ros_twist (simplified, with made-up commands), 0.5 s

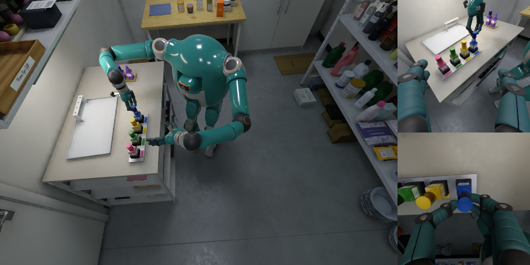R 403 -262 1004, 0 2 -100, -87 -49 -1, 19, tips 0 -18 145, 12 18 147, -12 19 146. L 528 54 1109, -15 -86 -50, -97 23 -10, 126, tips 0 75 145, 12 -74 147, -12 -74 147. Base. Camera 853 464 1874, -45 -27 -85, -44 89 -5

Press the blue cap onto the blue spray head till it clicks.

right_twist: {linear: {x: 0.000, y: -0.001, z: -0.027}, angular: {x: 0.00, y: 0.00, z: 0.00}}
right_gripper: {position: 0.004}
right_thumb: {thumb_x: 0.000, thumb_y: 0.000, thumb_z: 0.000}
right_index: {index_x: 0.000, index_y: 0.000, index_z: 0.000}
right_middle: {middle_x: 0.000, middle_y: 0.000, middle_z: 0.000}
left_twist: {linear: {x: 0.000, y: 0.000, z: 0.000}, angular: {x: 0.00, y: 0.00, z: 0.00}}
left_gripper: {position: 0.126}
left_thumb: {thumb_x: 0.000, thumb_y: 0.000, thumb_z: 0.000}
left_index: {index_x: 0.000, index_y: 0.000, index_z: 0.000}
left_middle: {middle_x: 0.000, middle_y: 0.000, middle_z: 0.000}
cmd_vel: {linear: {x: 0.000, y: 0.000}, angular: {z: 0.000}}
